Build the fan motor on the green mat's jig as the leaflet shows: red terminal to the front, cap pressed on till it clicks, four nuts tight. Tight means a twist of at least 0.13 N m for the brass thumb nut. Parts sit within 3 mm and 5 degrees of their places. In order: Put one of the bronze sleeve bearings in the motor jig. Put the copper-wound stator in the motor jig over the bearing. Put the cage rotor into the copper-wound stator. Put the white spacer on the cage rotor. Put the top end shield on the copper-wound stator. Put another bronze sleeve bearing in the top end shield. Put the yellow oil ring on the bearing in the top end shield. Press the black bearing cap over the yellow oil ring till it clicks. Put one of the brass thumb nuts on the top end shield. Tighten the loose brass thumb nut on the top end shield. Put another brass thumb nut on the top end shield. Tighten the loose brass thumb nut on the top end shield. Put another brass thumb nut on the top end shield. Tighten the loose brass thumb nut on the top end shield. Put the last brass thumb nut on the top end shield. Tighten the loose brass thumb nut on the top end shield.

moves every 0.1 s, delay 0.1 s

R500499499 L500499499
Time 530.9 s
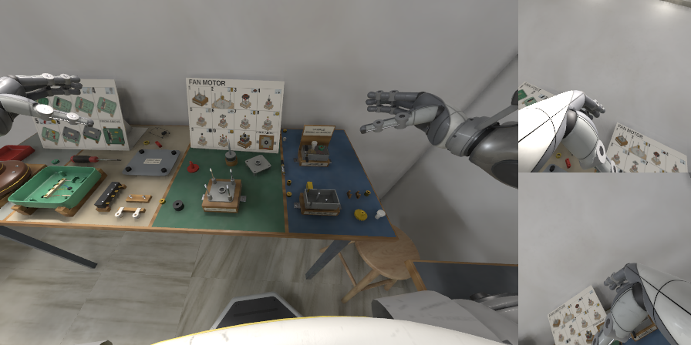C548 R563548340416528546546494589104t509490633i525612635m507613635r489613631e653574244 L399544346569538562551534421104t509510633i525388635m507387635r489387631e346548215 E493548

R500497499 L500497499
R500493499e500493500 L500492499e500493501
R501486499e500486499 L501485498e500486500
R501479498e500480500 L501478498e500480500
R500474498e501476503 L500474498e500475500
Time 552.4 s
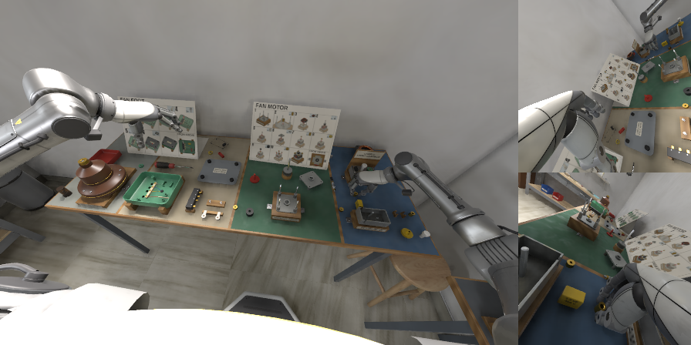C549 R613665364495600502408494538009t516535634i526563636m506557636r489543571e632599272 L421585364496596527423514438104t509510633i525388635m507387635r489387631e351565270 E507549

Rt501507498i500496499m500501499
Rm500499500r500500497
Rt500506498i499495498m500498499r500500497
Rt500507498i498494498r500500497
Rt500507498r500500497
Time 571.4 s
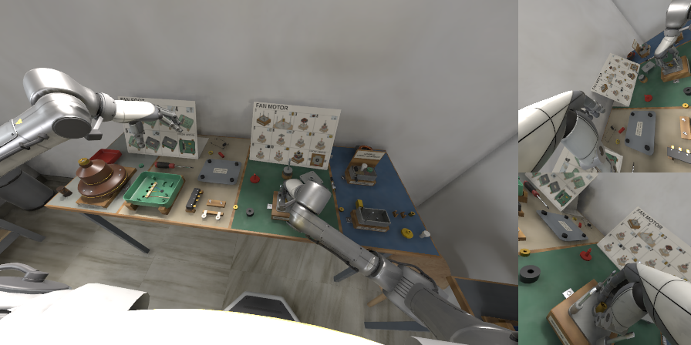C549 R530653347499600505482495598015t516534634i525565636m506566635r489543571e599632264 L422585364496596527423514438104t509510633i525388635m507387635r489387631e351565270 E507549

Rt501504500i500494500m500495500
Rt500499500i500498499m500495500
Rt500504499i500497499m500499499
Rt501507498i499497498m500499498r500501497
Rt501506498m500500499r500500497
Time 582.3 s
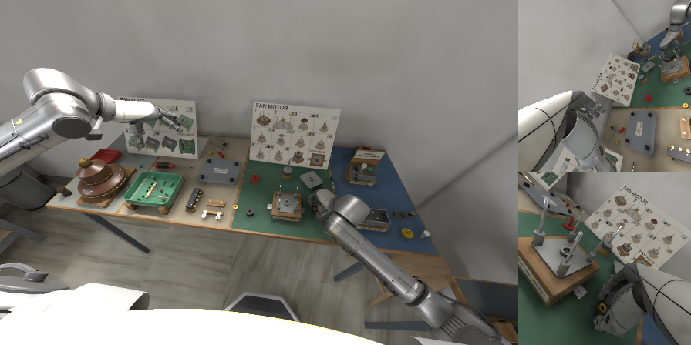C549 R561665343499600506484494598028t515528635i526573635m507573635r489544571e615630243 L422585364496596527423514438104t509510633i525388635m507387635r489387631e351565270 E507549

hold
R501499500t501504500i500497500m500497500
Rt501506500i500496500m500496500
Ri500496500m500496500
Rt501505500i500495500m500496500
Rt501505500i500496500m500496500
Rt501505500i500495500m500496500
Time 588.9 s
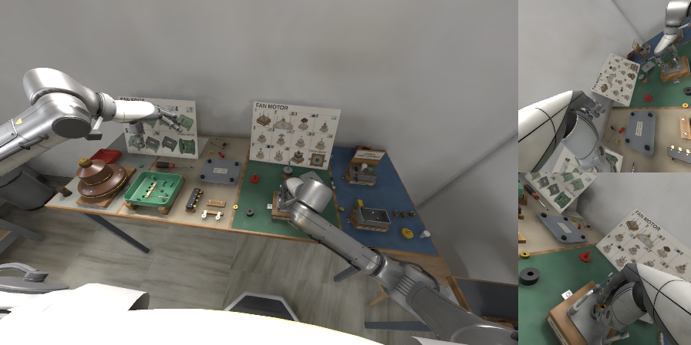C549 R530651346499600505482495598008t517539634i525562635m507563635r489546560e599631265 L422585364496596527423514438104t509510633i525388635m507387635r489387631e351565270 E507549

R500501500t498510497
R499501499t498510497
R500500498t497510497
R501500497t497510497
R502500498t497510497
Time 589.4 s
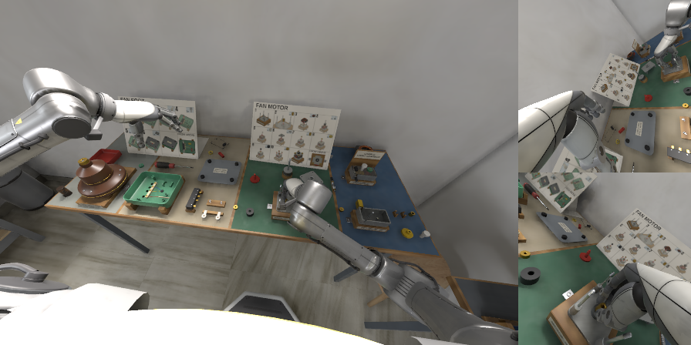C549 R530651346499600505482495598008t517539634i525562635m507563635r489546560e599632265 L422585364496596527423514438104t509510633i525388635m507387635r489387631e351565270 E507549

R503500499t497510497
R502500500t497510497
R501500501t497510497
R500501501t497510497
R500501500t497510497i499495498m500497499
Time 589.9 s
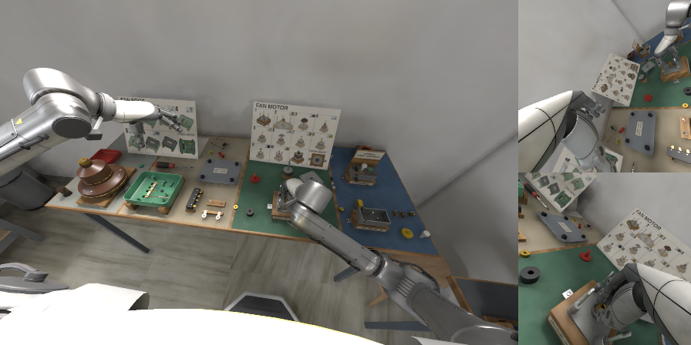C549 R530651347499600505482495598008t517538634i525562635m507563635r489546560e599632265 L422585364496596527423514438104t509510633i525388635m507387635r489387631e351565270 E507549

R500501499t497510497
R501501498t497510497
Rt497510497
R501502499t497510497
Rt497511497
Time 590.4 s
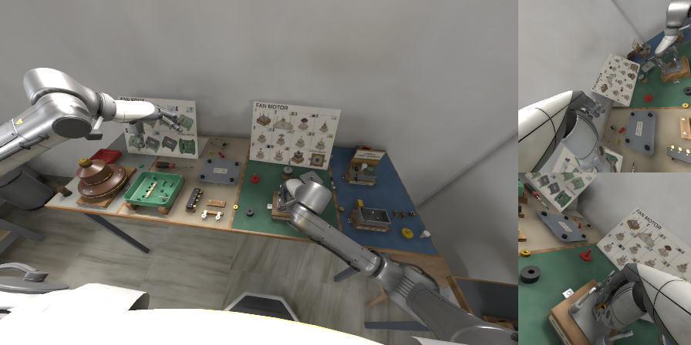C549 R530652346499600505482495598008t517538634i525562635m507563635r489546560e599632264 L422585364496596527423514438104t509510633i525388635m507387635r489387631e351565270 E507549

Rt497511497
Rt497511497
Rt497510497
Rt497510497
Rt497510497
Rt497510497
Rt497510497
Rt497510497
Rt498505498i500498499m500498499
Rt500501500i500499500m500499500
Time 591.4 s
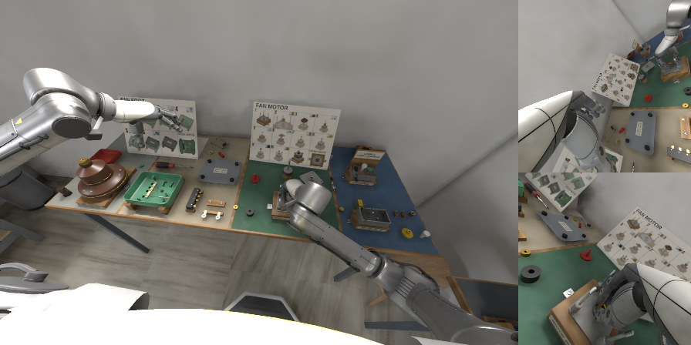C549 R530652346499600505482495598008t517539635i525562635m507563635r489546560e599632264 L422585364496596527423514438104t509510633i525388635m507387635r489387631e351565270 E507549

Rt500499500i500501500m500501500
hold
Rt500499500i500501500m500501500
Ri500502500m500502500
Rt499495500i500505500m500505500r500500501
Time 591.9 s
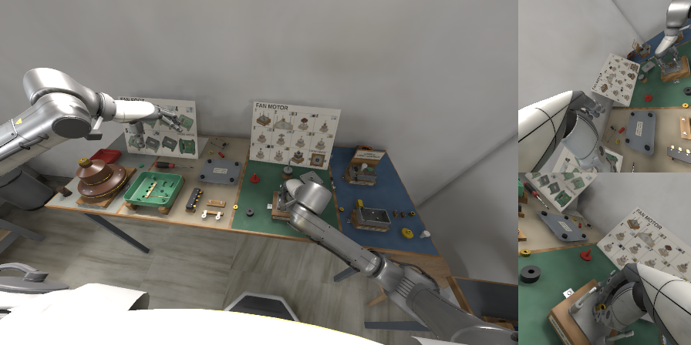C549 R530652346499600505482495598012t516536635i526564635m507565635r489546560e599632264 L422585364496596527423514438104t509510633i525388635m507387635r489387631e351565270 E507549

Rt499494499i500506500m500506500r500498505
Rt499496499m500504500r500499506
Rm500501500r500499506
Rr500499506
Rr500500502
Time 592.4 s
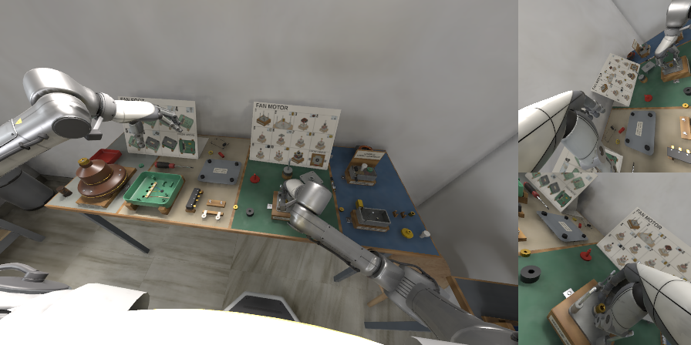C549 R530652346499600505482495598023t515531634i526570635m507570635r489545567e599632264 L422585364496596527423514438104t509510633i525388635m507387635r489387631e351565270 E507549

Rr500500503
Rr500499503
Rr500499503
R501497500
R501492499e502496506
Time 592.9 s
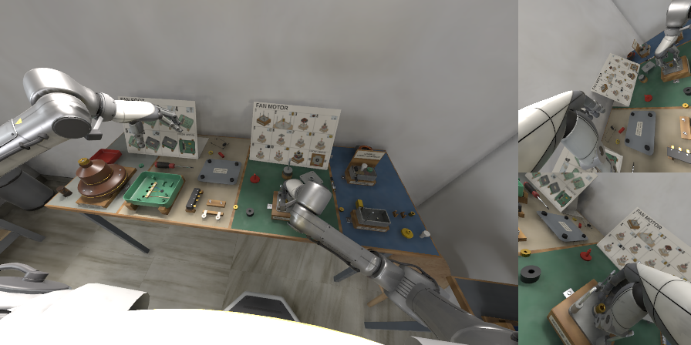C549 R530652346499600505482495598023t515531634i526570635m507570635r489543572e599632264 L422585364496596527423514438104t509510633i525388635m507387635r489387631e351565270 E507549

R501483499e502494510
R501475499r500500499e501494513
R501468499e499493517
R501465499e498491519
R500467499
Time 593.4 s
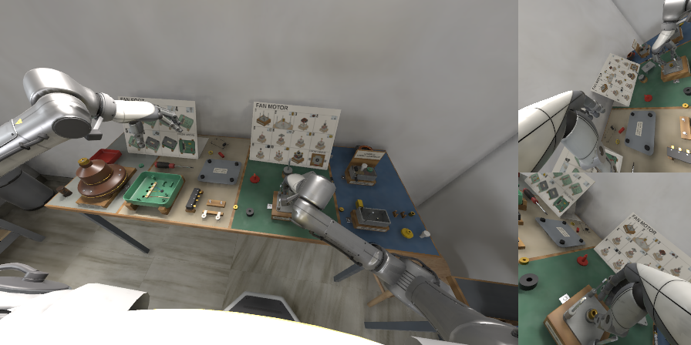C549 R530641346499600506482494598023t515531634i526570635m507570635r489543571e600628271 L422585364496596527423514438104t509510633i525388635m507387635r489387631e351564270 E507549

R500473499
R501482499
R501491499
hold
hold
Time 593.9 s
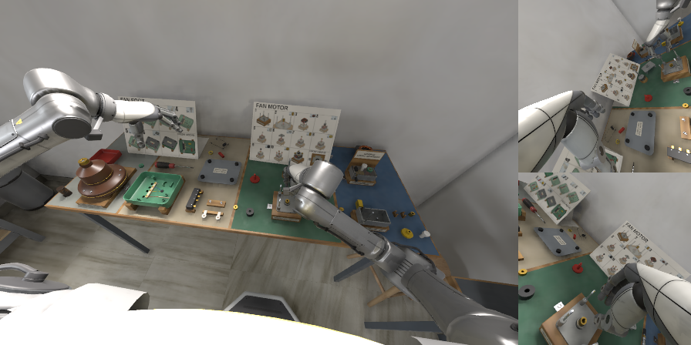C549 R530631346499600505482495598023t515531634i526570635m507570635r489543571e599626275 L422585364496596527423514438104t509510633i525388635m507387635r489387631e351565270 E507549

hold
R501490499
R501480499
R501472499
R500471499
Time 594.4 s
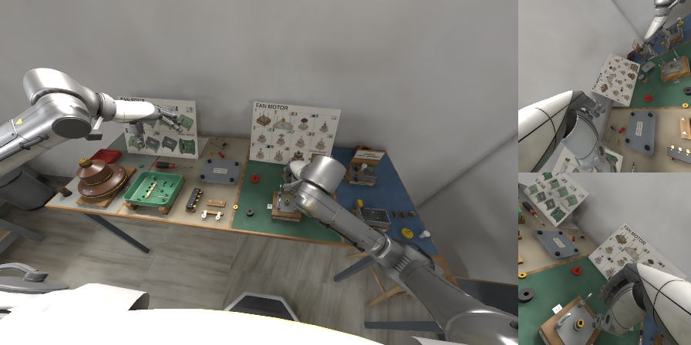C549 R530625346499600505482495598023t515531634i526570635m507570635r489543571e598624279 L422585364496596527423514438104t509510633i525388635m507387635r489387631e351565270 E507549

R500476499
R501485499
R502492499
hold
hold
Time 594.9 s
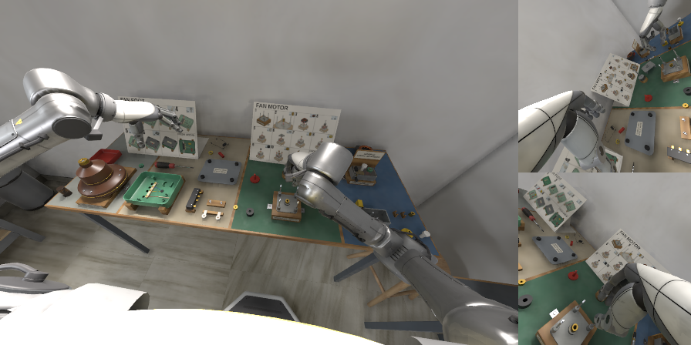C549 R530617346499600505482495598023t515531634i526570635m507570635r489543571e597622284 L422585364496596527423514438104t509510633i525388635m507387635r489387631e351565270 E507549

hold
B503499500
B511497500
B522493500
R502501502500500500500 B533489500
B543487500
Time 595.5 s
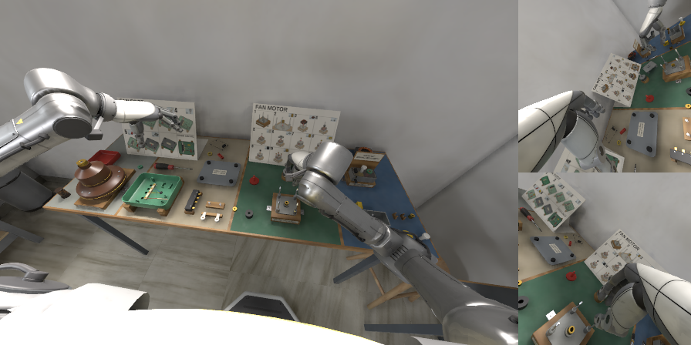C549 R531617347499600506482494598023t515531634i526570635m507570635r489543571e599622287 L422585365496596527423514438104t509510633i525388635m507387635r489387631e353565274 E507549

B550485500
B553484500
B552484500
B549485500
B543486500
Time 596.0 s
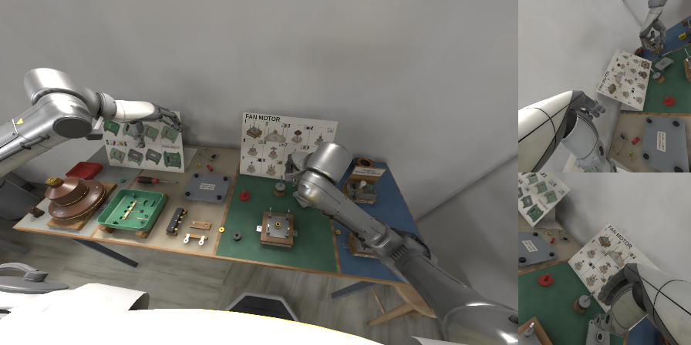C549 R530618346499600505482495598023t515531634i526570635m507570635r489543571e597622285 L422585364496596527423514438104t509510633i525388635m507387635r489387631e352565272 E507549

B534489500
B524493500
B512496500
hold
hold
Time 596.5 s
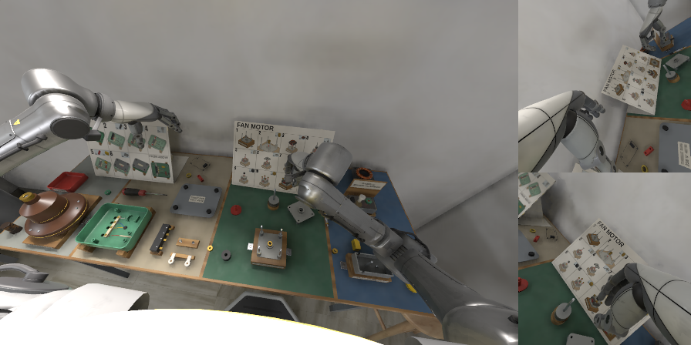C549 R530618345499600505482495598023t515531634i526570635m507570635r489543571e596622282 L421586363496596527423514438104t509510633i525388635m507387635r489387631e351564268 E507549

hold
R502501501
hold
hold
hold
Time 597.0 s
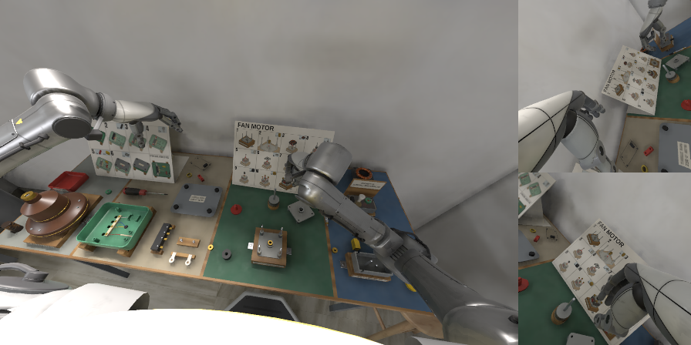C549 R530618346499600505482495598023t515531634i526570635m507570635r489543571e596622283 L422585364496596527423514438104t509510633i525388635m507387635r489387631e351565270 E507549

hold
hold
hold
R509497503t499496500i500504500m500504500
R519495507501501500500t499493500i500507500m500507500
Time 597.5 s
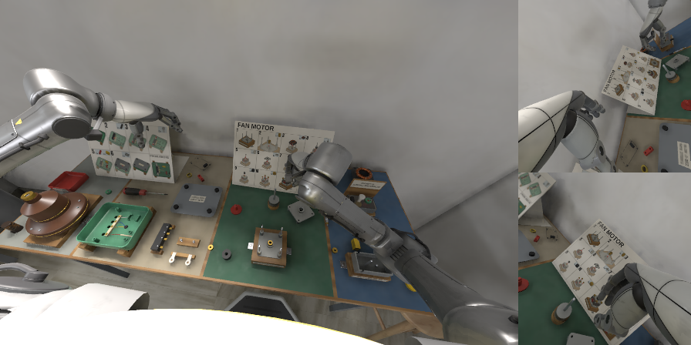C549 R531618346499600505482495598023t515531634i526570635m507570635r489543571e597622283 L422585364496596527423514438104t509510633i525388635m507387635r489387631e351565270 E507549

R531496511503502501500t498491500i500510500m500510500
R541499514506503501500t498490500i500510500m500510500
R548500516509504501500t498489500i500511500m500511500
R551500517512504500500t498489500i500510500m500511500
R552500518514504499500t498489500i500511500m500511500
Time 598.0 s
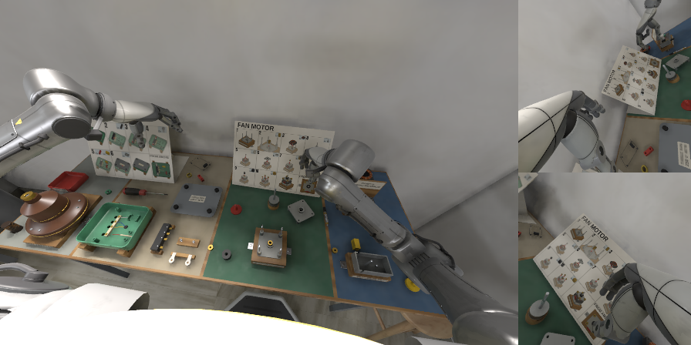C549 R549616354498599515487485598054t513516634i526586635m507586635r489543571e611620273 L422585364496596527423514438104t509510633i525388635m507387635r489387631e351565270 E507549

R552500518515504498500t498489500i500510500m500510500
R552500519513504498500t498489500i500511500m500510500
R551500519509504497500t498490500i500510500m500510500
R551501520505504497500t498490499i500510500m500511500
R552501521503504497500t499490499i500507501m500511500e519485493
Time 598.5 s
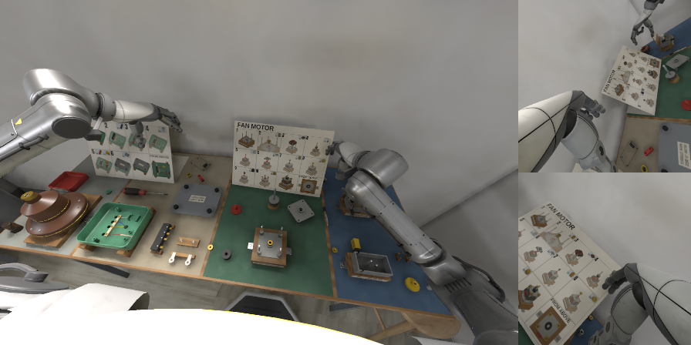C549 R576616365504594534492467594089t510498634i526604635m507603635r489543571e622618260 L421585364496596527423514438104t509510633i525388635m507387635r489387631e351565270 E507549

R552500521502504498500
R551498520501504498500i500504500
R551499521498504499500
R552500522496504500500
R552504522491504502500
